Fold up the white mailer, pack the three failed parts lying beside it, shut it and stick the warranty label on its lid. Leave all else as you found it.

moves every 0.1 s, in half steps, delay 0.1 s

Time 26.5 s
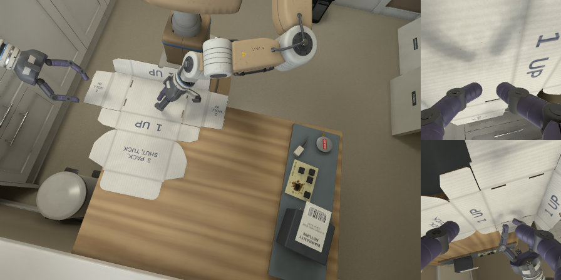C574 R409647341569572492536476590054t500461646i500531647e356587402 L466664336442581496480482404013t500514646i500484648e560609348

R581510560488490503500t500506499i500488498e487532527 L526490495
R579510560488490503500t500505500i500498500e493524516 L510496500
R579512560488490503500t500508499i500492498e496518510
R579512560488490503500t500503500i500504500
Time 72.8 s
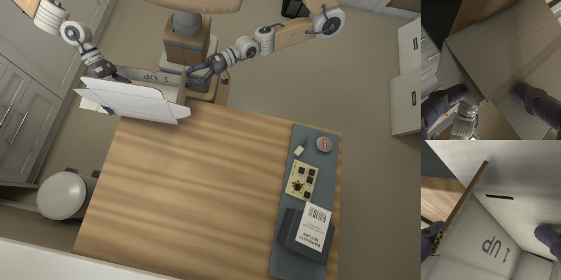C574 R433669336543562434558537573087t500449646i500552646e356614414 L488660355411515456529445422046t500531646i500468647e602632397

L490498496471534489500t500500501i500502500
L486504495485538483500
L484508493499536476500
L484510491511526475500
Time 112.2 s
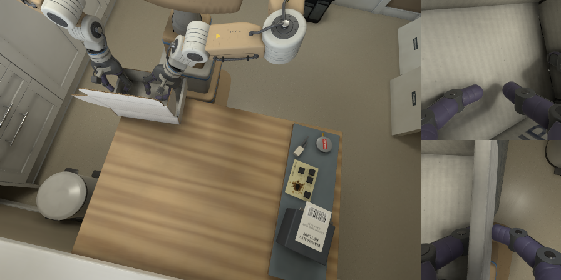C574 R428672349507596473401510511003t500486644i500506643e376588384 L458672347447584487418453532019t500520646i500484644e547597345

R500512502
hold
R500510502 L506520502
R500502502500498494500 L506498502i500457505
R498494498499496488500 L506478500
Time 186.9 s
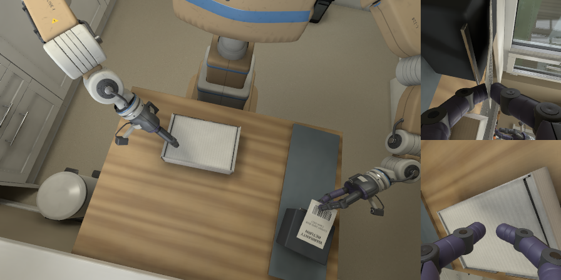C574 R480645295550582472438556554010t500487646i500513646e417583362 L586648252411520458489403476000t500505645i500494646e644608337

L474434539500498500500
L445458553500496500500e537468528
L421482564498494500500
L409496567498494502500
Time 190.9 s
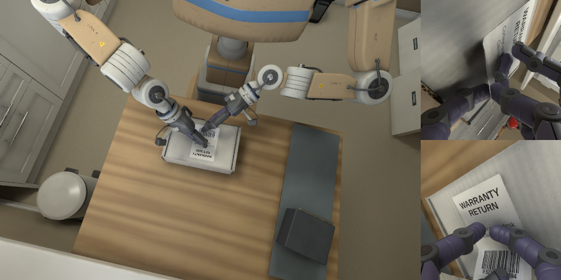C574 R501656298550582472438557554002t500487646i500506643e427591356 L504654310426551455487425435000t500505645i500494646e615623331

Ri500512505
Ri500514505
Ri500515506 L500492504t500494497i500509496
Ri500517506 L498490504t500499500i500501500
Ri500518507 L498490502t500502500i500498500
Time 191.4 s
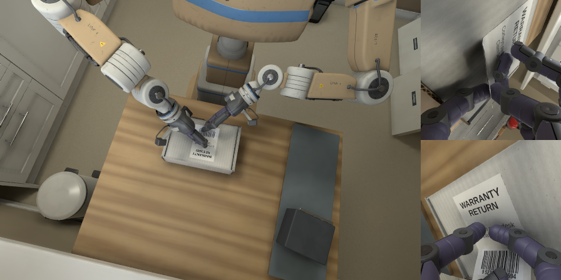C574 R501656298550582472438556554002t500487646i500506643e427591356 L504654310426551456487425435000t500506645i500493646e615623331

Ri500520507 L498490502t500504500i500496500
Ri500521507 L498488500t500509500i500492500
Ri500522507 L498488500t500509500i500492499
Ri500523507 L498490502i500493499
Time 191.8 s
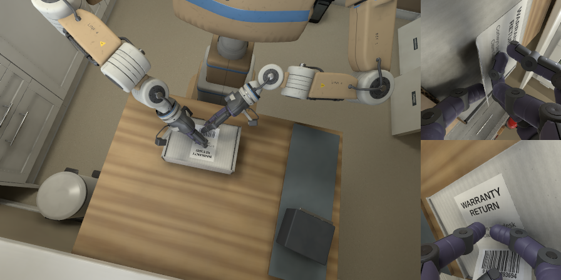C574 R501656298550582472438557554003t500487646i500507644e427591356 L504652309426551455487425436009t500512646i500486647e614622330

Ri500525507 L498492504i500495499
Ri500526508
Ri500527508 L498494506
Ri500528508 L500494506t500500501i500502500
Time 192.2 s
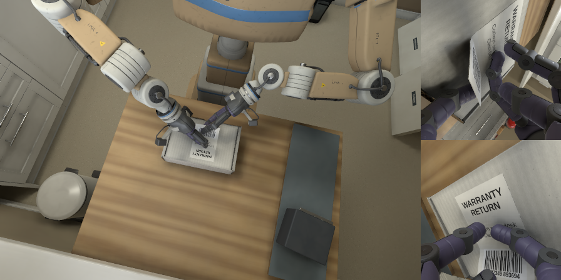C574 R501656298550582471438557554004t500487646i500508644e427591356 L504652309426551455487425436020t500516645i500479646e614622330

Ri500529507 L500492506i500503500
Ri500530507 Li500504500
Ri500531507 L498494506i500505499
Ri500532507 Li500505499
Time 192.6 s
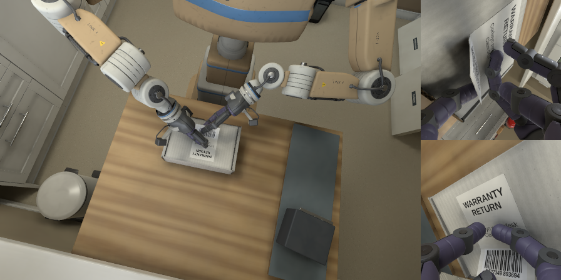C574 R501656298550582471438557554005t500487646i500509645e427591356 L504651309426551455487425436020t500516646i500480647e614622330

Ri500533507 L498494506i500505499
Ri500533507
Ri500534507 L498494506i500504499
Ri500535507 L500492506i500504499
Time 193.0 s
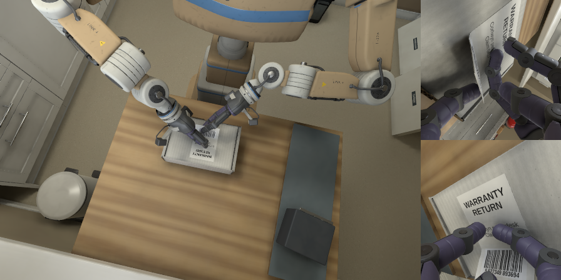C574 R501655298550582471438557554006t500487646i500509645e427591356 L504651309426551455487425436017t500516646i500482647e614621329

Ri500536507 Li500504498
L498494506i500505498
Ri500537506
Ri500537506 Li500505498
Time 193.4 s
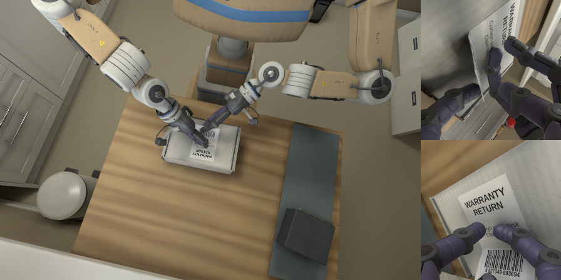C574 R501655298550581471438557554007t500487646i500510646e427591356 L504650309426551455487425436017t500516646i500483647e614621329

Ri500538506 Li500503499
Li500499500
Ri500539505 Li500498501
hold
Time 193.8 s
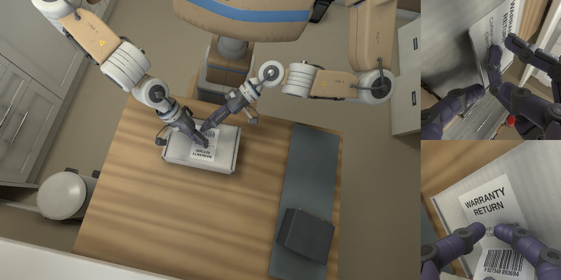C574 R501655298550581471438557554007t500487646i500510646e427591356 L504650310426550456487425436014t500516646i500486646e614621329

L504500500
Ri500539505 Li500499500
Ri500540505
hold
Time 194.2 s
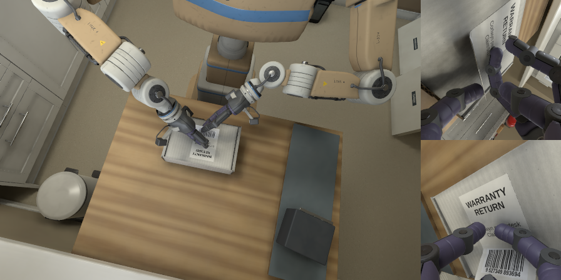C574 R501655298550581471438557554008t500487646i500511646e427591355 L504650309426550456487425436015t500516646i500485647e614621329

hold
Ri500540505 L500496510512500497500
L505494518526500495500
Ri500541505 L509494520532500494500
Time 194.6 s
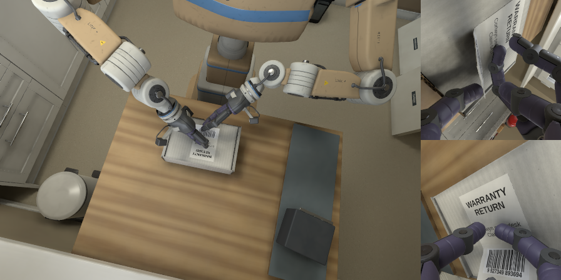C574 R501655298550581471438557554008t500487646i500512646e427591355 L505650311426554459486429431016t500516646i500484646e614620329

L509494516532500492500
L506486504528500493500
L502482490520500495500
L497494476512500497500
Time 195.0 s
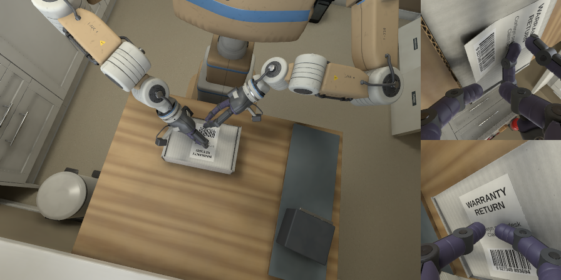C574 R501655298550581471438557554008t500487646i500512646e427591355 L506649313429564471484445418016t500516646i500484646e610613324

Ri500542504 L494512466
R498514504 L495526474
R498510502 L497532488
R496510504 L500530498
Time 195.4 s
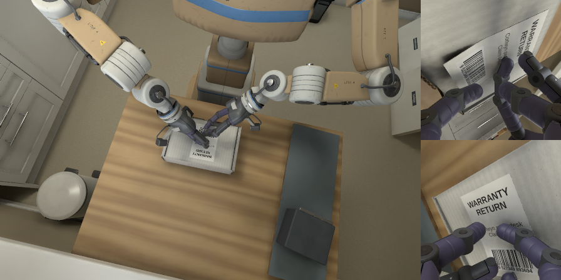C574 R502654297550581471438557554011t500487646i500514647e427590355 L505652307429566474484449416016t500516646i500484646e610612324

R494512504i500538504 L500524500
R492514494 L500514502
R487512485i500535504 Li500496502
R485512475i500534504 Li500493503
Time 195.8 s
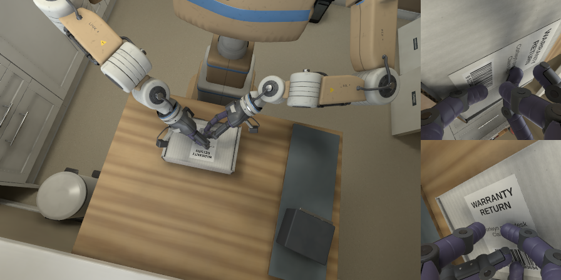C574 R502654296551581472438557554015t500487646i500518648e428590355 L505656307429565474484448416010t500516646i500490644e610615325

R487514471i500531503 Li500491504
R488514469i500529503 Li500490504
R489514471i500527503 Li500489505
R491514480i500525504 Li500488505
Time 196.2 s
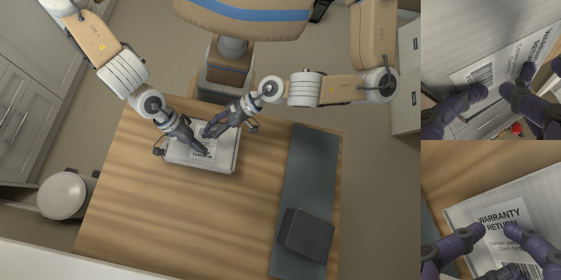C574 R500653290550582472438557554018t500487646i500521648e432588353 L505656307429565474484448416010t500516646i500490644e610615326

Ri500523504 Li500487505
Ri500521504 Li500486505
Ri500520504 Li500485505
R496512498t500492500i500527502 L500504500t500505500i500479505
R496492498t500480500i500540498 L500484500t500517499i500464502
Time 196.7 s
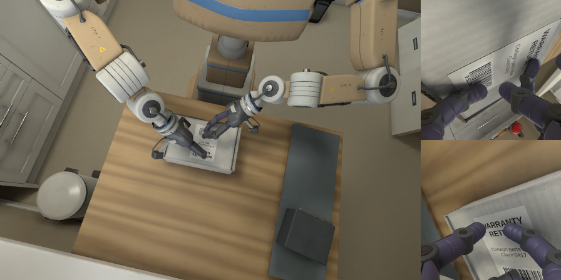C574 R500653289550582472438556555017t500486646i500521648e433588352 L505655307429565474484449416011t500516646i500489645e610615325

R492470500t500474501i500555493 L506462500498500496500t500526500i500448498
R481458515498502500500t500473500i500557488 L526452503496504496500t500526499i500445493
R466458532498504498500i500546487 L546452504492508494500t500517500i500458491
R456464542498506496500t500491499 L560460501490510492500i500492498e550458496
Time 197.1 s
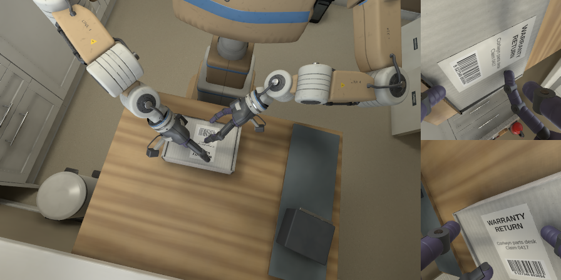C574 R497647290550582471439557555095t500457647i500568643e431585353 L509648306430566474481447417088t500544646i500439645e611611323

R450468544498508496500i500486504 L570468497488512491500i500514503
R448474543498508498500i500470509 L574472494488512491500i500522505
R446474543498508498500i500469508 L576472492490512490500i500517503
R446476545500508496500 L574472492490512492500
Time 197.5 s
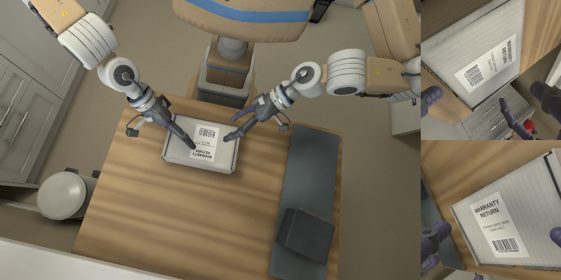C574 R486641298549580466443559557093t500452646i500562645e417584362 L524642305432568473471442424086t500548646i500446646e624603324

R444476545500510496500i500491501 L574472492490512492500
R446476545498508496500 L574474494490512490500
R448474543498508496500i500498500e455488554 L574474494488512491500
R446476543500508498500 L574474494488512491500
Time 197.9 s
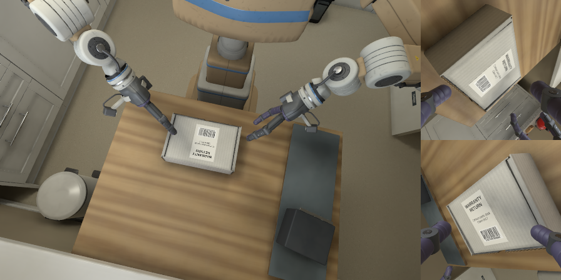C574 R474636307549578461449562560080t500452646i500549646e405583374 L541636303434570474461438432080t500548646i500452646e637597329

R448476543500508498500 L572472492490512490500
R446474543498508496500 L574472492490512490500
R446476543498508496500 L574474494490512492500
R448476543498508498500 L572474496490512492500
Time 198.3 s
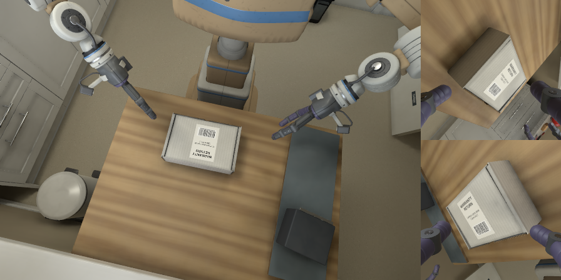C574 R462631316548576457455564562079t500452646i500548646e396581388 L557631302436572473451435442080t500548646i500452646e649591337

R448476543498508498500 L572474494490512490500
R446474543498508496500 L574474492488512491500
R450478540500508496500 L568476493490512492500
R471486525 L542484498494506494500
